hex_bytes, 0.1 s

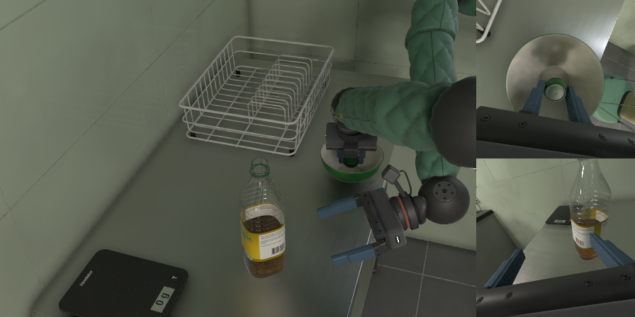R 123 768 749, -96 27 -10, -10 0 99, 110. L 217 859 1089, 10 92 38, 98 -4 -18, 35. Camera 1783, -4 61 79, 100 6 0

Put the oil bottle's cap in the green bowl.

80080180080080080000B7EE7FC863800800800FF3
